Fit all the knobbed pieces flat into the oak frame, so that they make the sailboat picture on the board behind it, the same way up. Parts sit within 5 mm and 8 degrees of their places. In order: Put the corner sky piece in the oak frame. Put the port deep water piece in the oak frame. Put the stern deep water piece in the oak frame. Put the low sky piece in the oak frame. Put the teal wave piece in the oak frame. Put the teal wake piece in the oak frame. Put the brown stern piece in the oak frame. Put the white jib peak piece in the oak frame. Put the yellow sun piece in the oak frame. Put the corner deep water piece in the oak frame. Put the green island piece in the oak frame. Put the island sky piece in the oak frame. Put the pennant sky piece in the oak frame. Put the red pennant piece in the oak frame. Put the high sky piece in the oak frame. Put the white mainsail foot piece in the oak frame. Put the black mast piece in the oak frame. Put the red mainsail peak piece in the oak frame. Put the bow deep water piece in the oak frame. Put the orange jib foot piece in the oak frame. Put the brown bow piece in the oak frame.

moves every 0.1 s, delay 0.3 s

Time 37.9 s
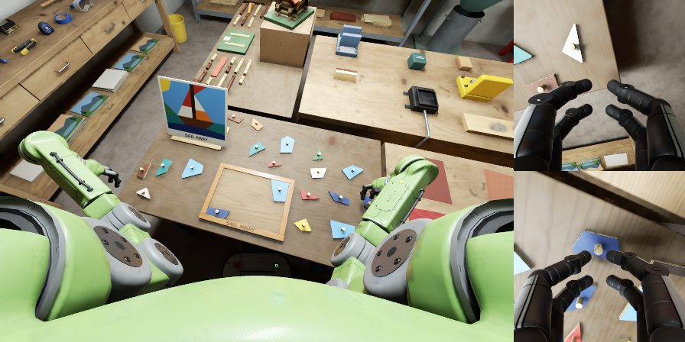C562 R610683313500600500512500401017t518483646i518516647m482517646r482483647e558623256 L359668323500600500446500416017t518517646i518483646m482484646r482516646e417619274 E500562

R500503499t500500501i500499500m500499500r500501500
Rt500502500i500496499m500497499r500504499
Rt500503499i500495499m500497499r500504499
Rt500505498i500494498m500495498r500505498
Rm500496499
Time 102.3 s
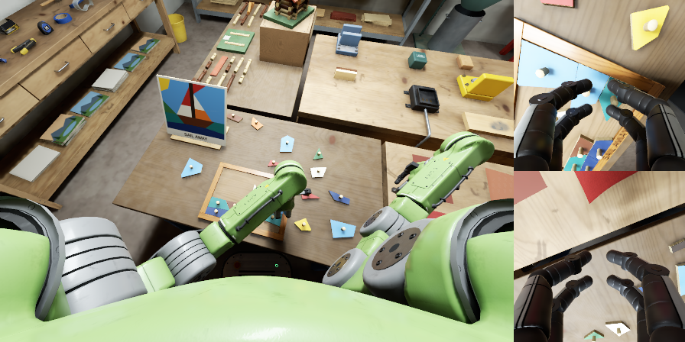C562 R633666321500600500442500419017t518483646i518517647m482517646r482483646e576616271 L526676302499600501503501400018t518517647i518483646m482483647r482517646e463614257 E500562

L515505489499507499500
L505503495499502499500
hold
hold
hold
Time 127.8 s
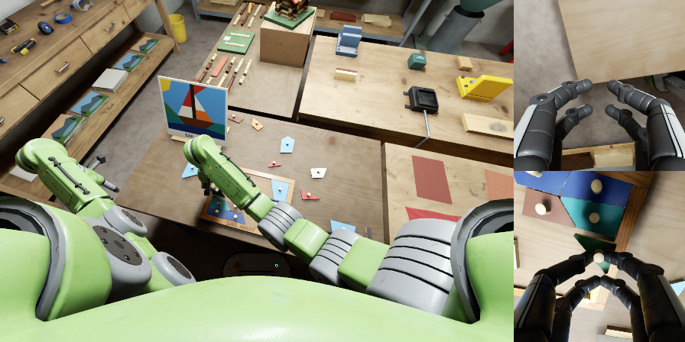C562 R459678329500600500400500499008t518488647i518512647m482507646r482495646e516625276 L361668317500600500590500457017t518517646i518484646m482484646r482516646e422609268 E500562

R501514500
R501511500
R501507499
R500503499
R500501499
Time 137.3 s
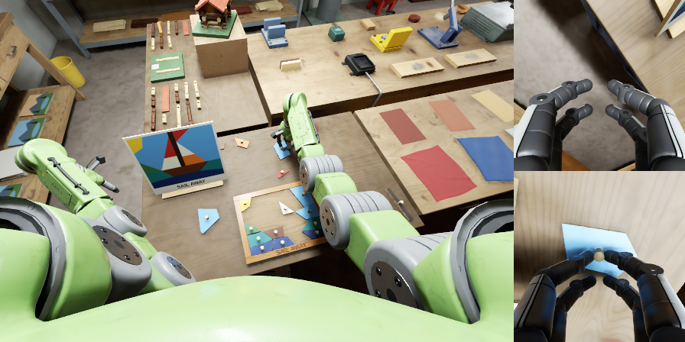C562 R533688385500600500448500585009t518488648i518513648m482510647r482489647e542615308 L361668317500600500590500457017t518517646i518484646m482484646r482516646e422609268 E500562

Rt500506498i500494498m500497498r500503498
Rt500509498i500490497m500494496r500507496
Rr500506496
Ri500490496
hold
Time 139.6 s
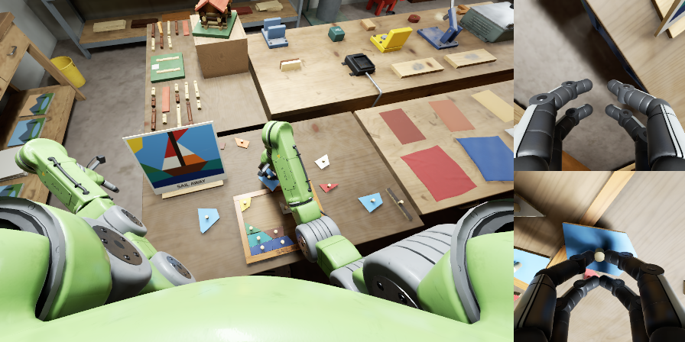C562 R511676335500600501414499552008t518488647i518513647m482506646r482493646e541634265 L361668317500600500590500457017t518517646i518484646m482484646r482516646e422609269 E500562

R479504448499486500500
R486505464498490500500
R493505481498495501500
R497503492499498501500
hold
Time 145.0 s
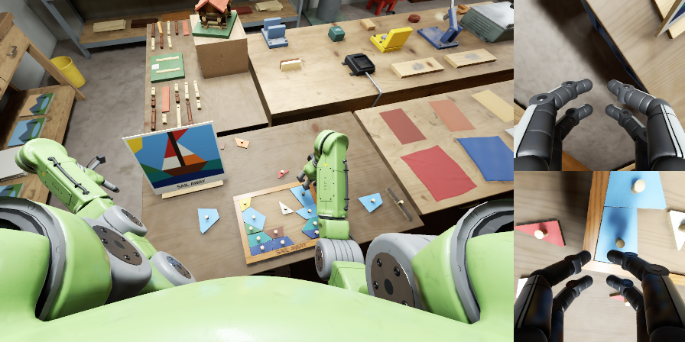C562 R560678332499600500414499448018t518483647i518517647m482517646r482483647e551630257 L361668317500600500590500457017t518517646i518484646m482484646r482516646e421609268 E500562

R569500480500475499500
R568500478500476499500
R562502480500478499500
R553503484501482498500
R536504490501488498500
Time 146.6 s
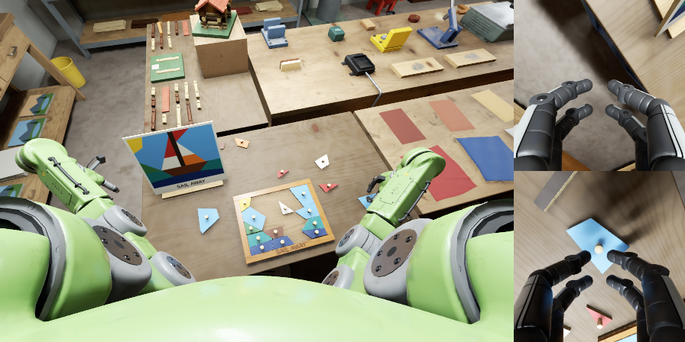C562 R615680318500600500465500406018t518483647i518517647m482517646r482483647e563626262 L361668317500600500590500457017t518517646i518484646m482484646r482516646e421609269 E500562

R499514500
R499518499
R500517499t500503500i500497500m500498500r500503500
R500512499t500504499i500494498m500496499r500505498
R501507499t500502500i500497500m500498500r500502500
hold
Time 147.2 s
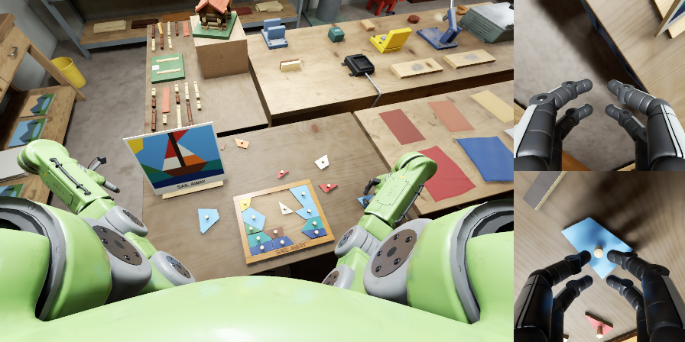C562 R614687319500600500465500406017t518484647i518517647m482516646r482484647e563627262 L361669317500600500590500457017t518517646i518484646m482484646r482516646e421610269 E500562

R500500499
hold
Rt500505500i500494500m500496500r500505500
hold
Rt500501500i500498499m500495500r500505500
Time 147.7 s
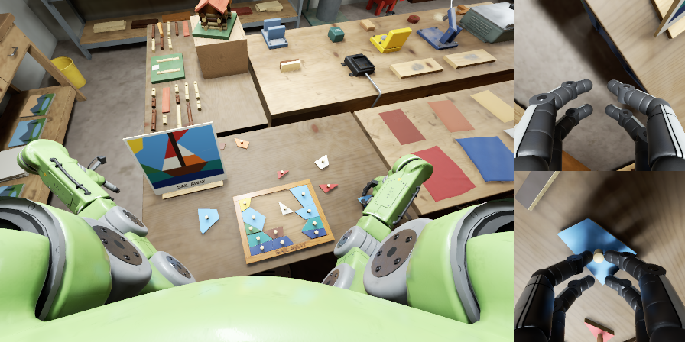C562 R615689319500600500465500406012t518485647i518514647m482514646r482485647e563628261 L361669317500600500590500457017t518517646i518484646m482484646r482516646e421610269 E500562

Ri500499499m500495500r500505500
Rm500495500r500505500
Rm500495500r500505500
Rt500504499i500494498m500497499r500503499
Rt500507497i500490496m500494496r500507496
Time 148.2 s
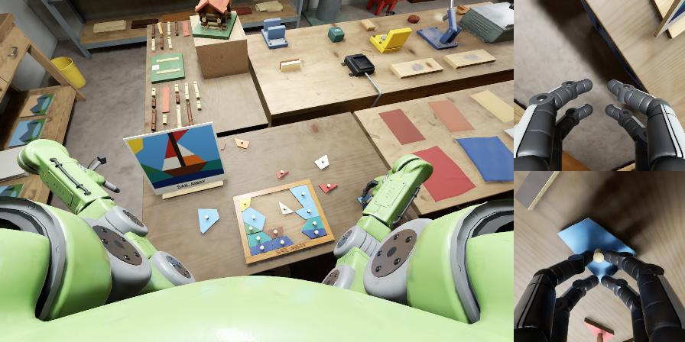C562 R614689319500600500465500406010t518486647i518513647m482508647r482493647e563628261 L361669317500600500590500457017t518517646i518484646m482484646r482516646e421610269 E500562

hold
Rt500507497i500490496m500493497r500507496
hold
Rt500507498
hold
R500496499
R500491499
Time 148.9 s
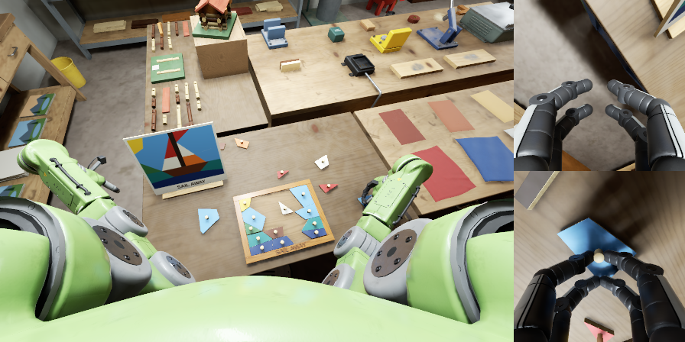C562 R614689319500600500465500406008t518488647i518512647m482506646r482494646e563628261 L361669317500600500590500457017t518517646i518484646m482484646r482516646e421610269 E500562

R499482499500501500500
R495472500500502500500
R484472502500507500500
R469482504500513500500
R455492507499518500500
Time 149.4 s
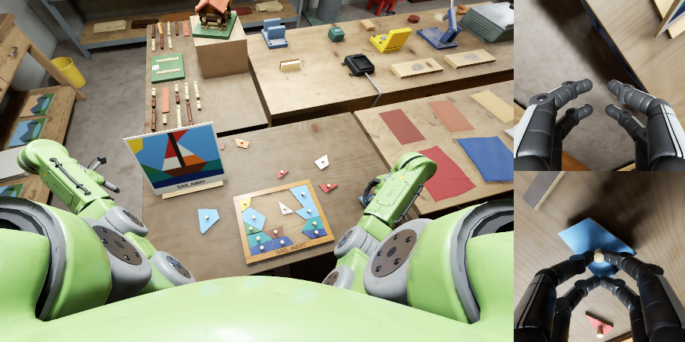C562 R614682319500600501464501407008t518488647i518512647m482506646r482494646e562626261 L361669317500600500590500457017t518517646i518484646m482484646r482516646e421610269 E500562

R445497509499521501500
R440499512500522501500
R439500515500520501500
R439500517500519501500
R441500517500519501500
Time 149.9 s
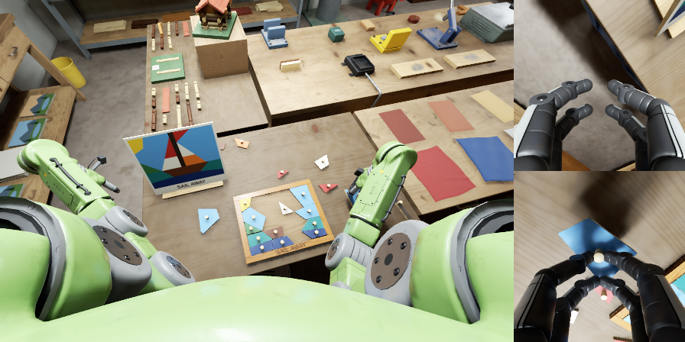C562 R590677323501600500436501423008t518488647i518512647m482506646r482494646e554627256 L361669317500600500590500457017t518517646i518484646m482484646r482516646e421610269 E500562

R441501515501521501500
R440500511501524501500
R440499505501526502500
R441500498500528502500
R448501488500528501500
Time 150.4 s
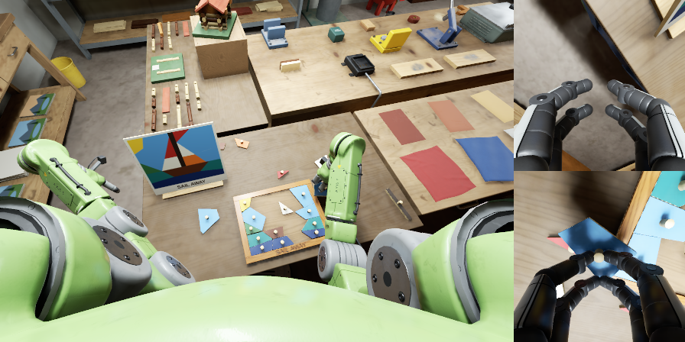C562 R559677331502600500413501452008t518488647i518512647m482506646r482494646e550630256 L361669317500600500590500457017t518517646i518484646m482484646r482516646e421610269 E500562

R461503476500526501500
R476504473500521502500
R489505480500513501500
R497504490500506501500
R500502496500502501500
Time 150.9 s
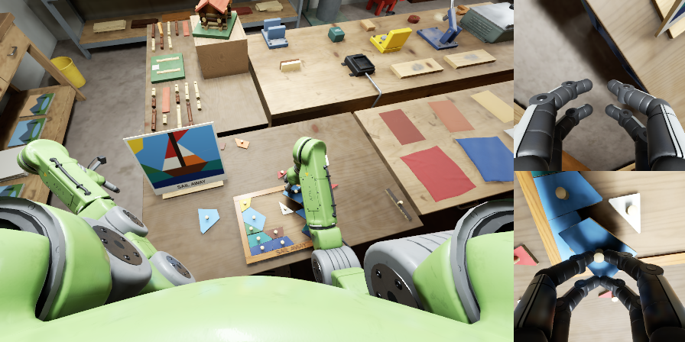C562 R535678324501600500400501496008t518488647i518512647m482506646r482494646e548634250 L361669317500600500590500457017t518517646i518484646m482484646r482516646e422610269 E500562

hold
hold
hold
R501505499
R501509499500501500500
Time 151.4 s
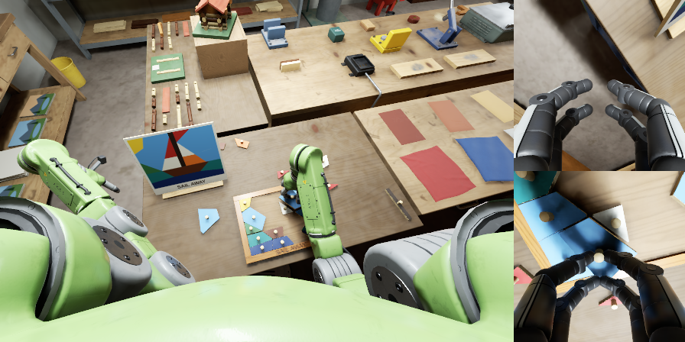C562 R534679322500600500400500501008t518488647i518512647m482506646r482494646e548634248 L361669317500600500590500457017t518517646i518484646m482484646r482516646e421610269 E500562

R501511499
R501509499
R501507499
R501505499
R501505499
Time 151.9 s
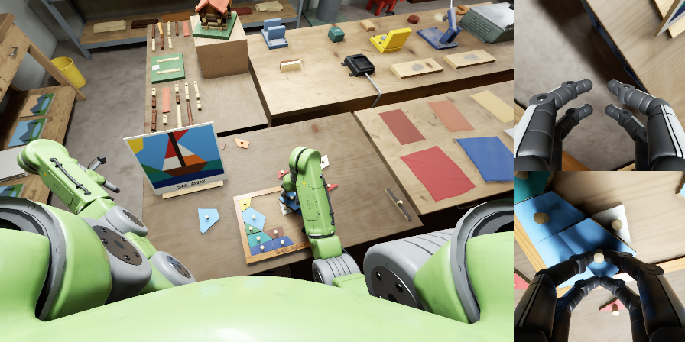C562 R534683322500600500400500502008t518488647i518512647m482506646r482494646e548636248 L361669317500600500590500457017t518517646i518484646m482484646r482516646e421610269 E500562

R501505499
R502505499
R502504499
R501503499
hold
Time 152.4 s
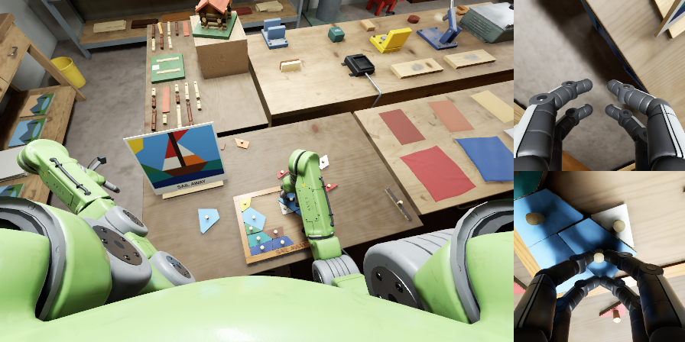C562 R534686322500600500400500502008t518488647i518512647m482506646r482494646e548637247 L361669317500600500590500457017t518517646i518484646m482484646r482516646e421610269 E500562

R501500499
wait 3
R502500498t500505498i500493498m500495498r500505498
Rt500502499i500498499m500498499r500502499
Rt500499500i500501500m500501500r500499500
Rt500498500r500499500
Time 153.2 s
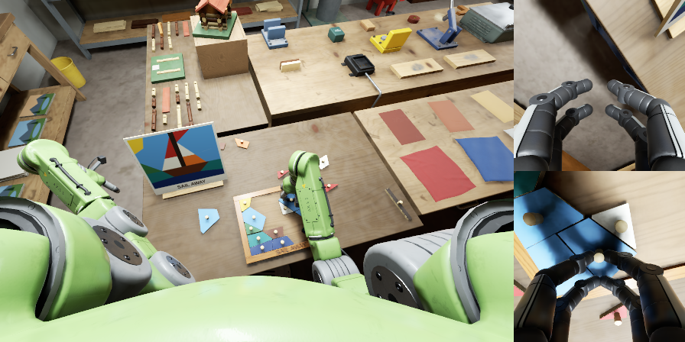C562 R534687322500600500400500502008t518488647i518512647m482506646r482494646e549637247 L361669317500600500590500457017t518517646i518484646m482484646r482516646e421610269 E500562

Rt500498500i500501500m500502500r500498500
Rt500498500i500502500m500503500r500498500
Rt500495500i500505500m500508500r500493500
Rt500497499i500504499r500492500
Ri500502499m500506500
hold
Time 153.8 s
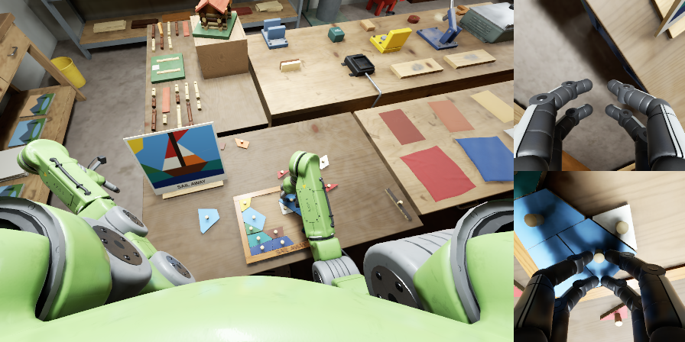C562 R535687322500600500400500502016t518484647i518516647m482511646r482490646e549637247 L361669317500600500590500457017t518517646i518484646m482484646r482516646e421610269 E500562

Ri500499500r500498500
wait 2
R501496499 L505499498500502500500
R501490500t500501500 L511500497500506500500
R503482503500501500500 L525501495500514500500
R508477508500502500500 L539503492500523500500
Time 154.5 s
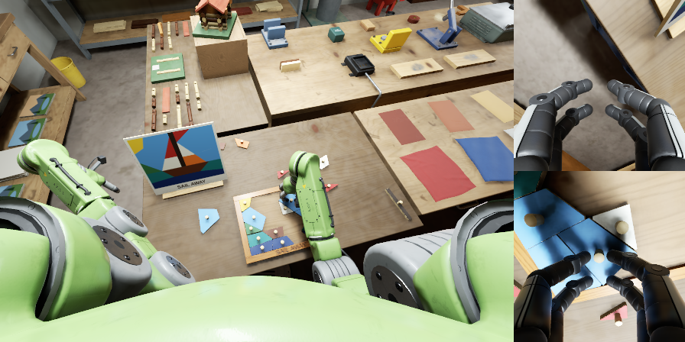C562 R535687321500600500400500502018t518482646i518517647m482517646r482483646e549637247 L361669317500600500590500456017t518517646i518484646m482484646r482516646e422610269 E500562

R519479520500507500500 L553505489500529500500
R533484530500513500500 L561505489500530500500
R552488527500521500500 L566505495499524500500e537513473
R568490515500526500500e509495518 L568506503499518499500e530516476
R575491504500526500500e512493511 L568505510500511499500e522515481
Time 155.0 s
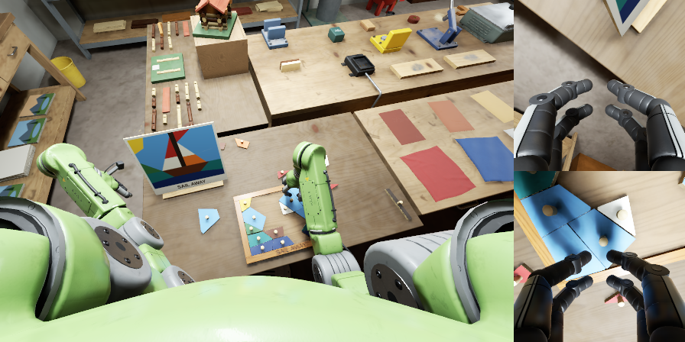C562 R540678328500600500400500509017t518483646i518517647m482517646r482483646e548634255 L379671314500600501569501428017t518517646i518484646m482484646r482516646e438614259 E500562

R576492497500523499500 L568504515500507499500e515512486
R576493490500520499500 L567504517500504499500e509512491
R575493485500519499500 L567504517500504498500
R573494479500520499500 L568503517500505498500
R571494474500522498500 L568504515499505499500
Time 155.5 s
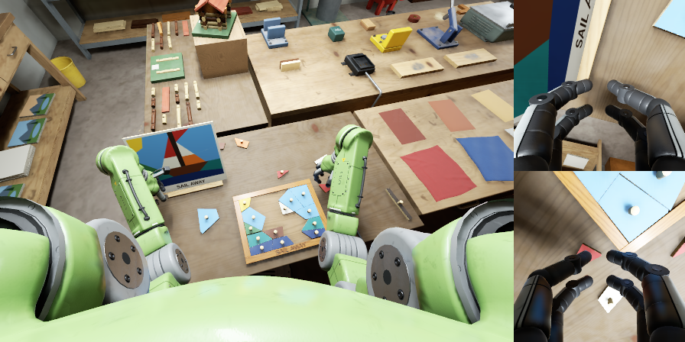C562 R575672333499600500413499549017t518483646i518517647m482517646r482483646e554630263 L414672318499600500549501413017t518517646i518484646m482484646r482516646e448620249 E500562

R500499498500501499500 L499501499500500499500
L499500499500500500500
R501499499500500500500
hold
hold
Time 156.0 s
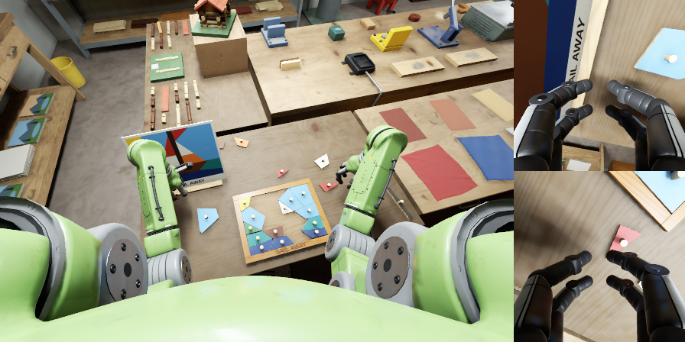C562 R588671330499600500419499559017t518483646i518517647m482517646r482483646e557629263 L425672321499600501547501412017t518517646i518484646m482484646r482516646e449620248 E500562

L500499499
hold
L499500499
hold
hold
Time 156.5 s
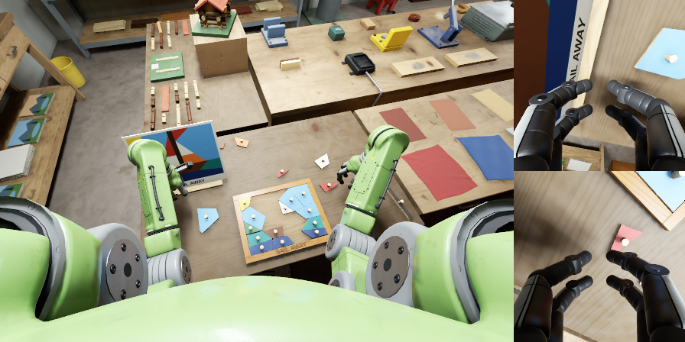C562 R588671330499600500419499559017t518483646i518517647m482517646r482483646e557629264 L425671321499600500547501412017t518517646i518484646m482484646r482516646e449620248 E500562

hold
Le500504501
hold
R500499499
hold
hold
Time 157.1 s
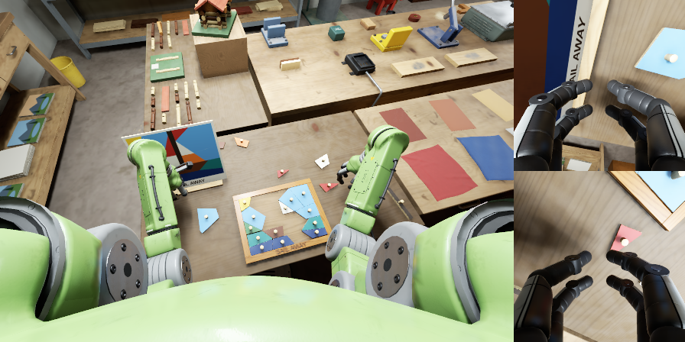C562 R588670330499600500419499559017t518483646i518517647m482517646r482483646e557629264 L424671321499600500547501412017t518517646i518484646m482484646r482516646e449620249 E500562

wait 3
Le500503501
hold
Le500517502
hold
hold
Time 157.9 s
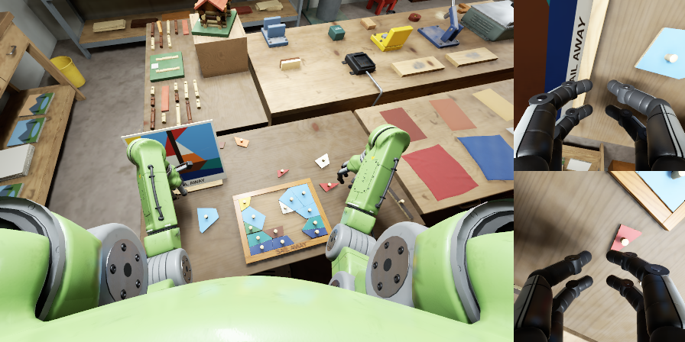C562 R588669330499600500419499559017t518483646i518517647m482517646r482483646e557628264 L425670321499600500547501412017t518517646i518484646m482484646r482516646e449620249 E500562

hold
hold
hold
Le500504501
hold
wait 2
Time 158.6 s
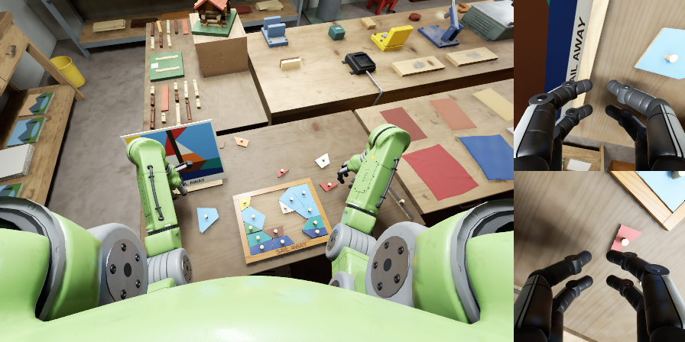C562 R588669330499600500419499559017t518483646i518517647m482517646r482483646e557628264 L425670321499600500547501412017t518517646i518484646m482484646r482516646e449622249 E500562

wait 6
R496500500 L497499498
R490501503 L491499496500498500500
R477502508 L476498493500495500500
R464503514 L462497491500491500500
R451504519 L449496491500487500500
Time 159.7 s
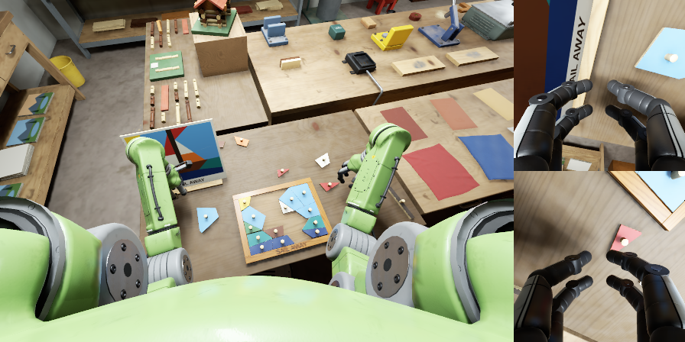C562 R587669331499600500419499559017t518483646i518517647m482517646r482483646e556628264 L424669321499600500547501412017t518517646i518484646m482484646r482516646e448622249 E500562

R443505522 L442496492500483500500
R440506523501499500500 L439496495500482500500
R440506522 L439496497500484501500
R441505522e492502509 L439495501500488501500e468498525
R442505522e492498509 L439494505500490501500e463497527
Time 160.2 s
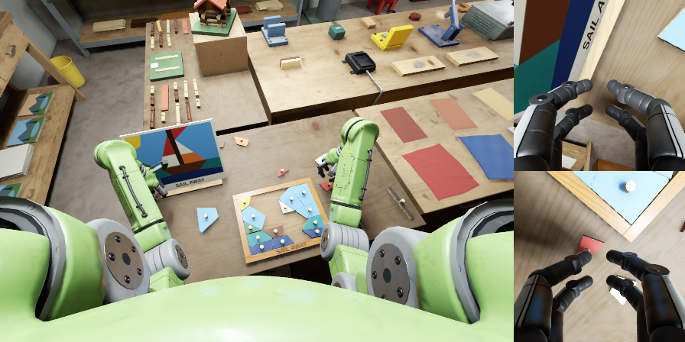C562 R565671340500600499419500559017t518483646i518517647m482517646r482483646e551630268 L401668317500600500565500424017t518517646i518484646m482484646r482516646e442620256 E500562

R448507520500499500500 L440494509501489501500
R456507517 L442494510501488501500
R471506511 L447495509500489501500
R485505505 L455495506500491501500
R496503501 L471495503501495502500
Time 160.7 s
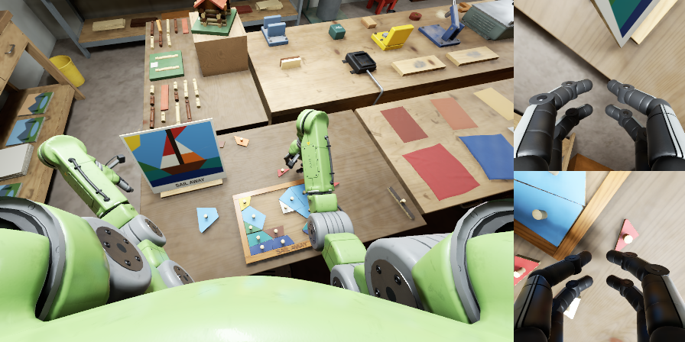C562 R536674351501600499418501558017t518483646i518517647m482517646r482483646e544629278 L369666319501600500581499441017t518517646i518484646m482484646r482516646e423615270 E500562

L486496500501498502500
R502499498501500501500
R502500499 L500498500
hold
hold
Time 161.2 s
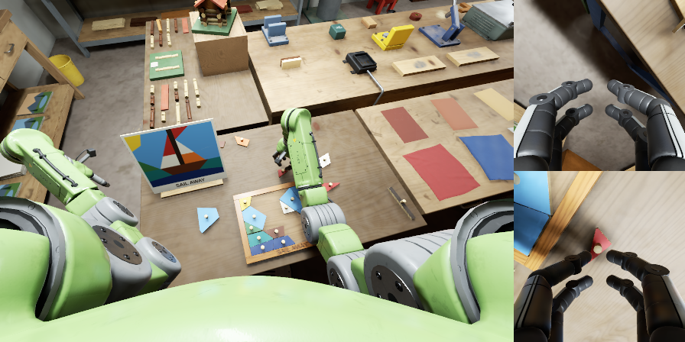C562 R530676354500600500418500557017t518483646i518517647m482517646r482483646e543629279 L352664321501600500587499450017t518517646i518484646m482484646r482516646e413611274 E500562

hold
hold
R502506499e500495499 Le501495500
R502513499e500497498
R502517499e500502499 Le500497501
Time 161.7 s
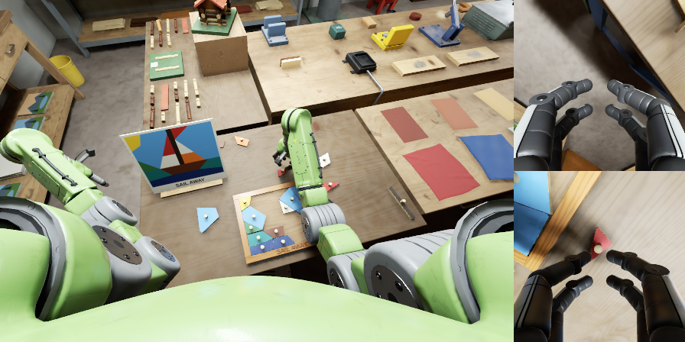C562 R530676354500600500418500557017t518483646i518517647m482517646r482483646e543629279 L352664322500600500587500450017t518517646i518484646m482484646r482516646e413611275 E500562

R501517499t500502500i500498500m500498500r500502500
R501512500i500496498m500497499r500503499
R501507499t500504499i500492498m500493498r500507498
Rt500499500i500500501m500501500r500499500
Rt500503499i500497499m500497499r500503499
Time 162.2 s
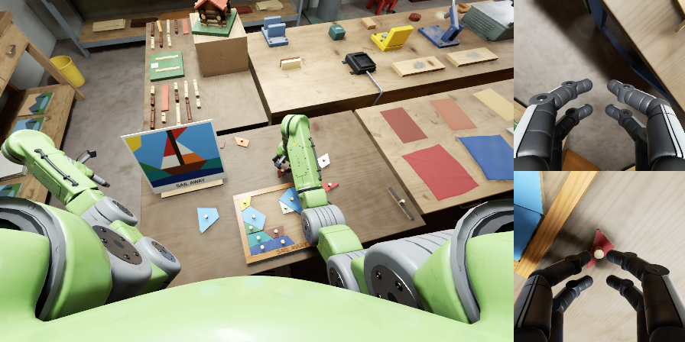C562 R530684354500600500418500558015t518485646i518516646m482516646r482484646e543631278 L352665322500600500587500450017t518517646i518484646m482484646r482516646e413611275 E500562

Rt500504499i500495498m500496499r500504499
hold
Rt500504499
Ri500494499m500498500r500502500
Rt500504499r500502500
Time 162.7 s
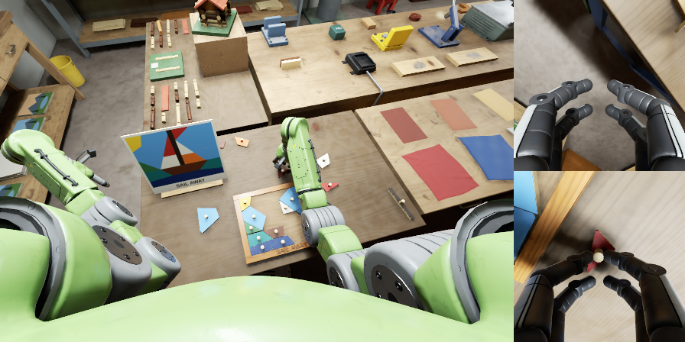C562 R530686354500600500418500558009t518487646i518512645m482510644r482489645e543631278 L352665322500600500587500450017t518517646i518484646m482484646r482516646e413611275 E500562

Ri500494498m500498500
Rt500505499i500493498r500502500
hold
R501499499e500493501 Le500495500
R501494499
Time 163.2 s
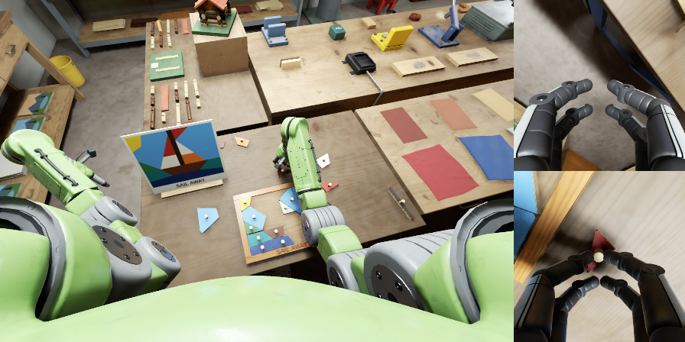C562 R530686354500600500418500558009t518487646i518512646m482508644r482492644e543631278 L352665322500600500587500450017t518517646i518484646m482484646r482516646e413611275 E500562

R500487498 L501499499500499500500
R500478494
R499470488500498500500
R496476473500496500500
R493487458500494500500
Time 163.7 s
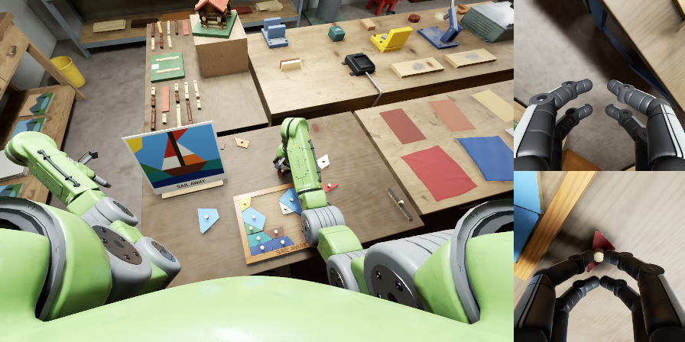C562 R530684353500600500418500558009t518487647i518512646m482508644r482493645e543630277 L352667322500600500587500451017t518517646i518484646m482484646r482516646e413611274 E500562

R492497450499493500500
R493501452499493500500
R495504465499495500500
R497505480
R499503492499499500500
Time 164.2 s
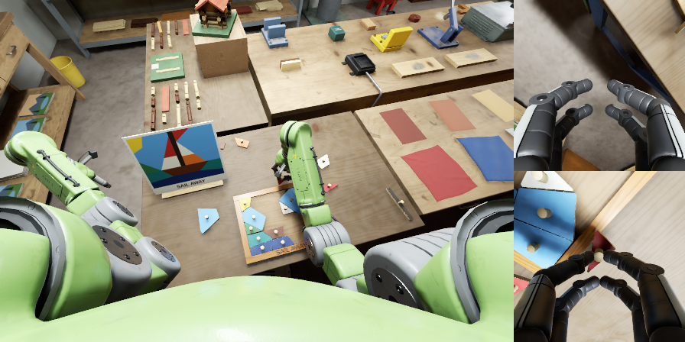C562 R527676336500600501413499550009t518487647i518512647m482508644r482493645e545632261 L352667322500600500587500451017t518517646i518484646m482484646r482516646e413611275 E500562

hold
hold
hold
hold
hold
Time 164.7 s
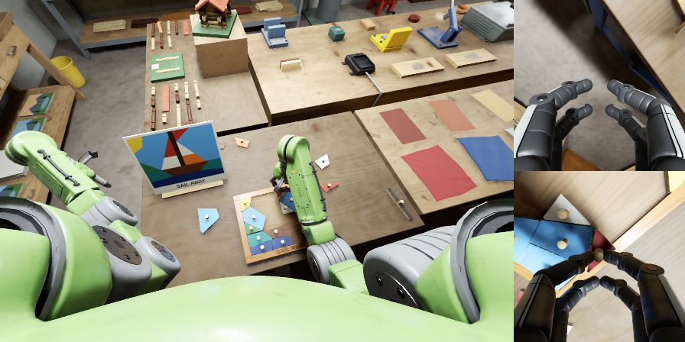C562 R525677329500600500412500547009t518487647i518512647m482508644r482493645e546633256 L352667322500600500587500451017t518517646i518484646m482484646r482516646e413611275 E500562

hold
R501500499
hold
hold
hold
R502505498
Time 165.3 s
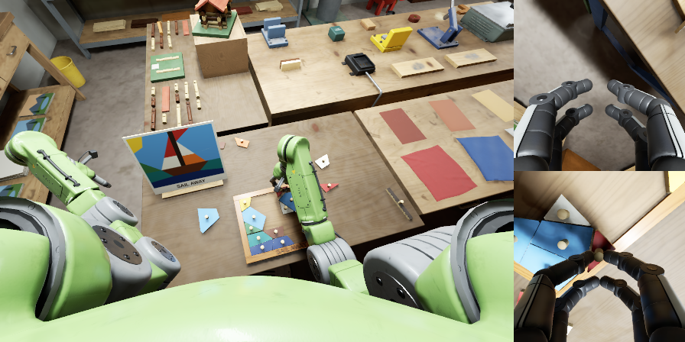C562 R525677329500600500412500547009t518487647i518512647m482508644r482493645e546633256 L352667322500600500587500451017t518517646i518484646m482484646r482516646e413611275 E500562

R503512499500501500500
R502515499
R501514500
R502511500
R502507500
